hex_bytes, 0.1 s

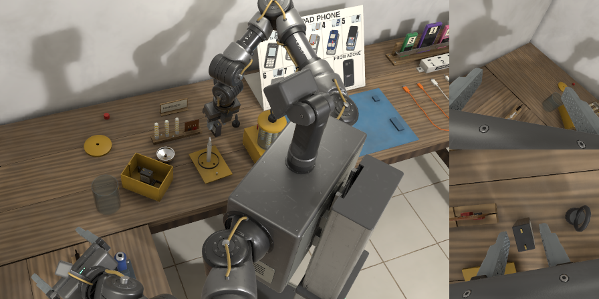R 62 1354 1232, -11 97 20, 88 0 48, 42. L -261 992 528, -67 40 63, 60 -21 77, 110. Base. Camera 1405, 5 77 64, 100 -7 0

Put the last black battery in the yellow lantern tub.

800800800800800800DE9800800800800800800000800800800
